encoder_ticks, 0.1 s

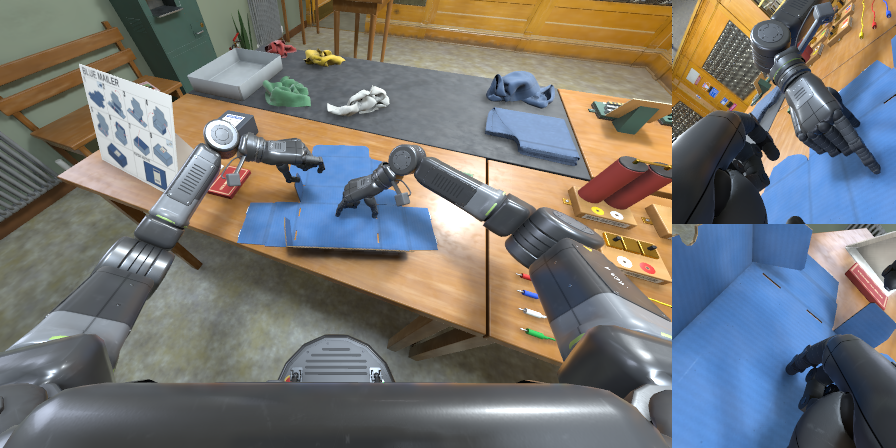R joints 63 30 -69 80 93 -63 -50, 495 -56 14, 0 3 -100, 3 100 3, 68, tips 17 -11 122, 16 99 125, 6 44 74, -10 40 66, -21 39 60. L joints 51 28 -35 80 98 -69 -64, 542 72 121, 17 -43 -88, -3 89 -45, 36, tips 15 -12 111, 15 -82 113, 6 -44 74, -10 -40 66, -21 -39 60. Torso joints 289. Base. Head 0 53. Camera 86 -1 549, 57 0 -82, 0 -100 0
2770,2387,1259,2959,3105,1328,1485,68,17,-11,122,16,99,125,6,44,74,-10,40,66,-21,39,60,2626,2371,1646,2961,3162,1267,1316,36,15,-12,111,15,-82,113,6,-44,74,-10,-40,66,-21,-39,60,289,0,0,2048,2049,2647

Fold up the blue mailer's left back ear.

2783,2383,1251,2974,3091,1317,1519,61,19,-8,122,16,92,127,6,43,75,-10,40,66,-21,39,60,2591,2470,1666,3049,3211,1222,1318,36,15,-12,112,15,-82,113,6,-43,75,-10,-40,66,-21,-39,60,288,0,0,2048,2051,2646
